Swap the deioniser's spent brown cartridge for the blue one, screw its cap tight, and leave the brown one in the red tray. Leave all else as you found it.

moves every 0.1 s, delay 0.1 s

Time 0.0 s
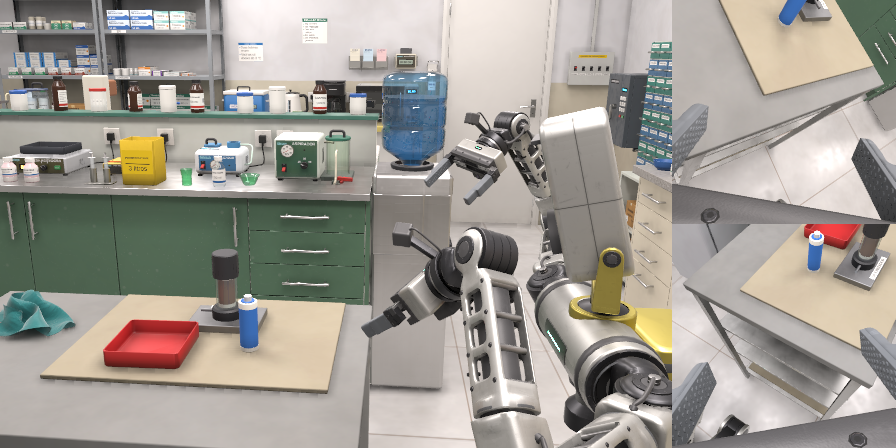C515 R558572576430560461443486581110e635598613 L521593469455560566565472570110e550612383

hold
R500498500 L500498500
R500494500e500494500 L500494500e500494500
R500488500e500488500 L500488500e500488500
R500482500e500483500 L500483500e500482500
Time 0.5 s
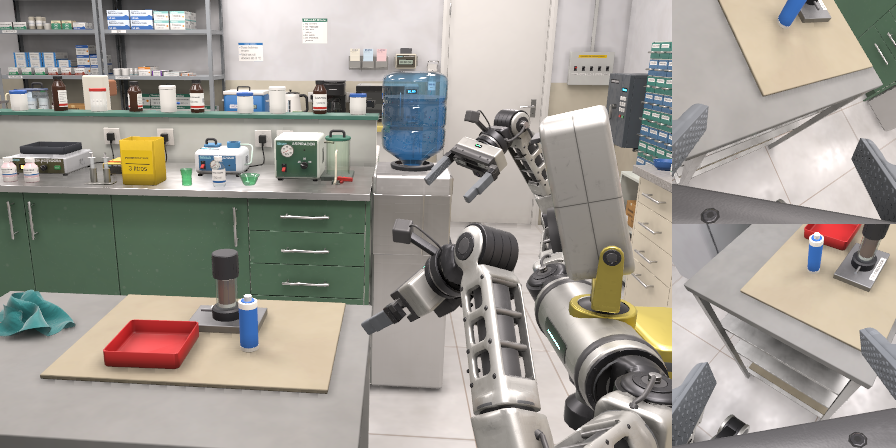C515 R558569576430560461443486581110e635595613 L521590469455560566565472570110e550609383

R500478500e501477499 L500478500e499479501
R500474500e501474498 L500474500e499476502
R500478500e500478499 L500477500e499478501
R500481500e500481500 L500481500e500481500
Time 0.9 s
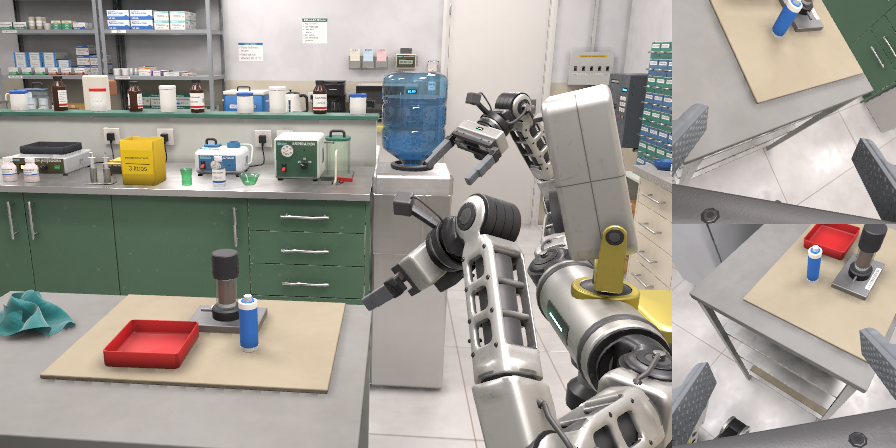C515 R558560576430560461443486581110e636585612 L521580469455560566565472570110e549600383

R500480500e500481500 L500481500e500481500
R500482500e500482501 L500482500e500482500
R500480500e500480500 L500480500e500480500
R500480500e500480500 L500480500e500480500
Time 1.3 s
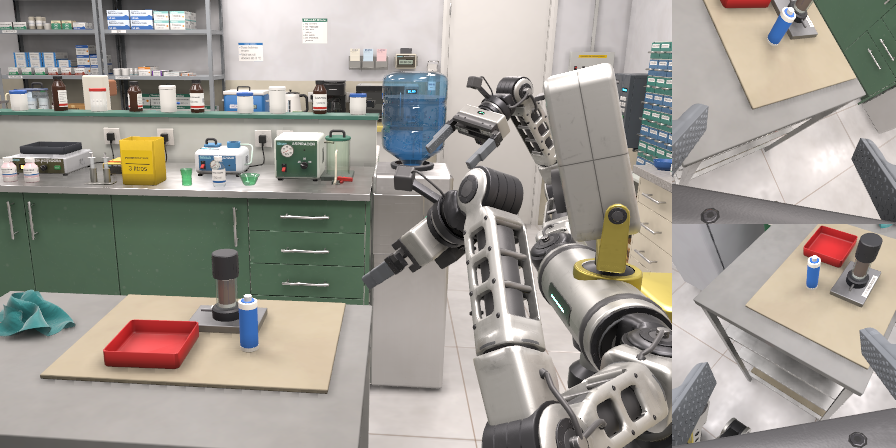C515 R558551576430560461443486581110e636577612 L521572469455560566565472570110e549592383

R500481500e500481500 L500481500e500481500
R500482500e500482501 L500482500e500482499
R500479500e500479500 L500480500e500479500
R500478500e500479500 L500479500e500478500
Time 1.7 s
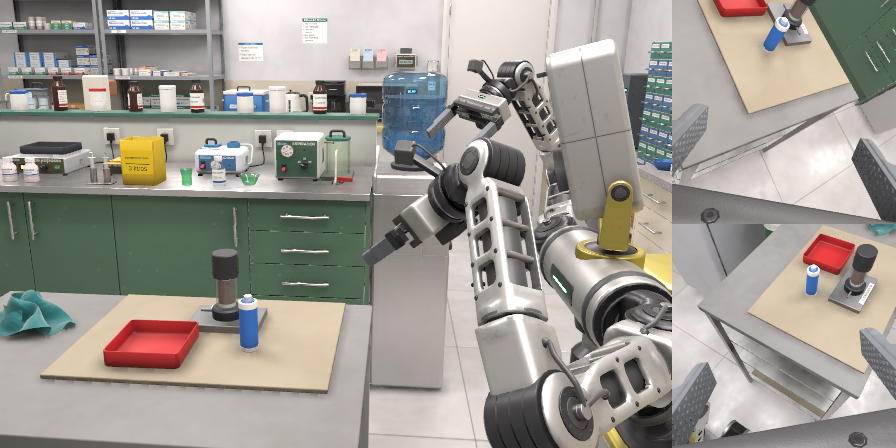C515 R558543576430560461443486581110e636569612 L521564469455560566565472570110e549583383

R500480500e500480500 L500479500e500479500
R500480500e500480500 L500480500e500480500
R500481500e500481500 L500480500e500480500
R500481500e500481500 L500481500e500481500
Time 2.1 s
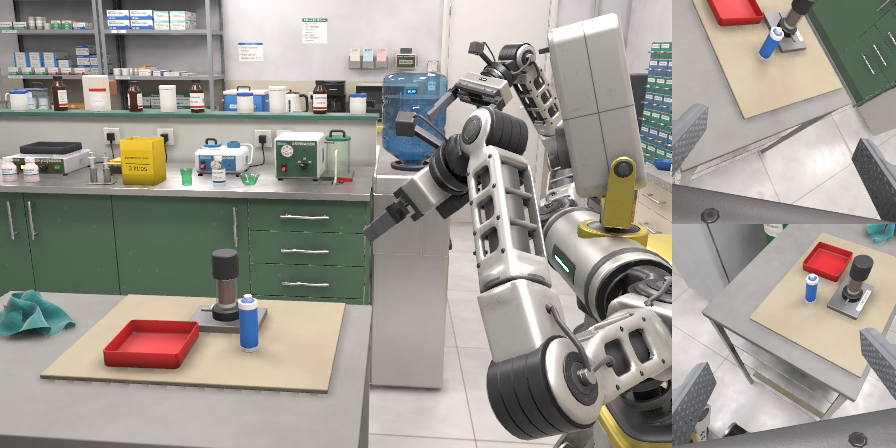C515 R558534576430560461443486581110e636560612 L521555469455560566565472570110e549575383

R500481500e500481500 L500481500e500481500
R500483500e499483501 L500484500e501483499
R500489500e498489503 L500489500e502486497
R500495500 L500495500
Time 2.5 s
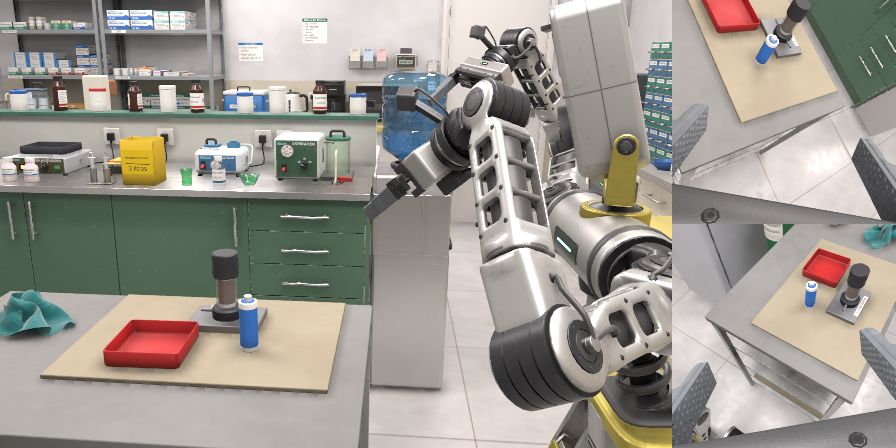C515 R558527576430560461443486581110e635553613 L521548469455560566565472570110e550568383

hold
hold
hold
R500500500
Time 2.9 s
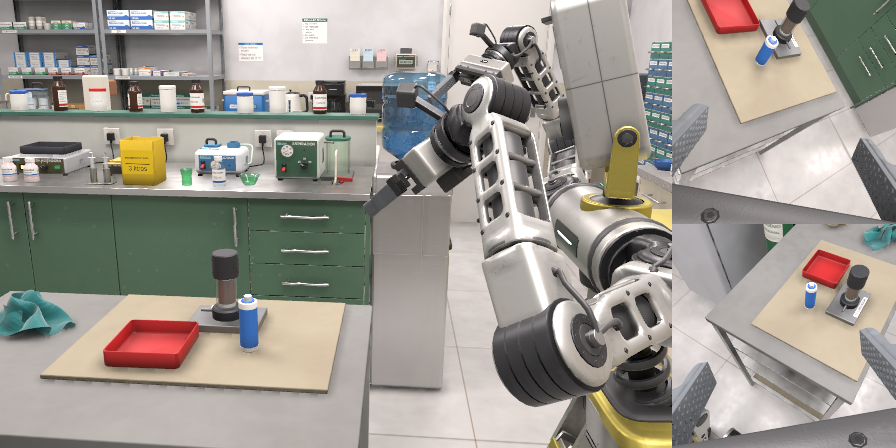C515 R558527576430560461443486581110e635553613 L521548469455560566565472570110e550567383

hold
B502500506
B505500518
B509500533
R498500499 L499500499 B513501547
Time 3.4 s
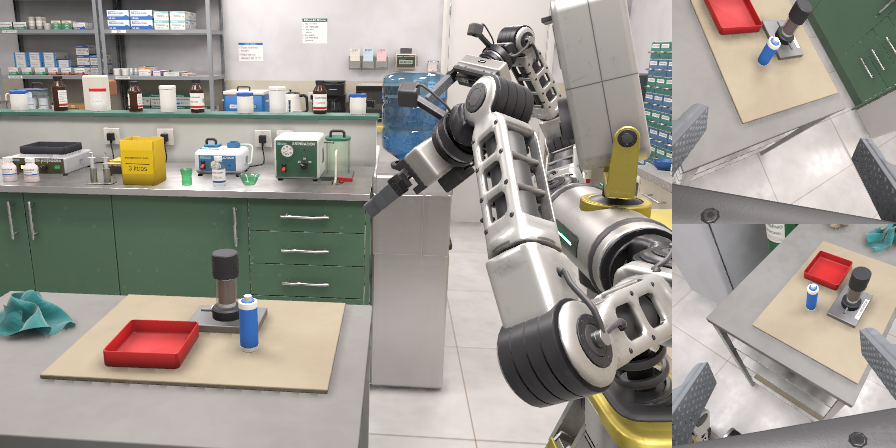C515 R554527574432560458440486579110e627553614 L521548466453560564563472573110e553567380

B516501558
B519501567
R499500499 L500500499 B520501572
B521501575
